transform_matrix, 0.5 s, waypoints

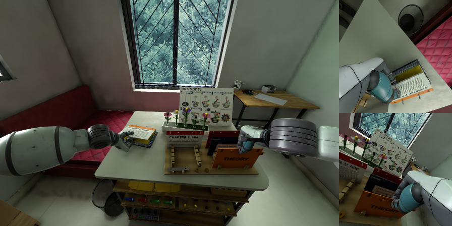R 595 -332 157, 10 -3 -99, 95 -28 11, 0, tips 21 51 153, 25 67 155, 9 54 89. L 778 235 67, 93 -31 -22, 27 13 95, 1, tips 22 -43 153, 24 -74 154, 9 -55 78. Base. Head 0 32. Camera 243 0 572, 85 0 -53, 0 -100 0
right matrix: 0.282 0.954 0.103 0.595 0.959 -0.280 -0.030 -0.332 0.001 0.108 -0.994 0.157; gripper: 0.000; thumb: 0.021 0.051 0.153; index: 0.025 0.067 0.155; middle: 0.009 0.054 0.089
left matrix: 0.266 0.270 0.925 0.778 0.942 0.129 -0.309 0.235 -0.203 0.954 -0.220 0.067; gripper: 0.001; thumb: 0.022 -0.043 0.153; index: 0.024 -0.074 0.154; middle: 0.009 -0.055 0.078
base: 0.000 0.000 0.000
head: -0.001 0.559

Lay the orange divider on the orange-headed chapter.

right matrix: 0.282 0.954 0.104 0.595 0.959 -0.281 -0.030 -0.332 0.001 0.108 -0.994 0.188; thumb: 0.023 0.064 0.148; index: 0.028 0.053 0.150; middle: 0.009 0.054 0.082
left matrix: 0.249 0.350 0.903 0.767 0.946 0.110 -0.304 0.238 -0.205 0.930 -0.304 0.065; gripper: 0.000; thumb: 0.022 -0.044 0.153
head: -0.002 0.562
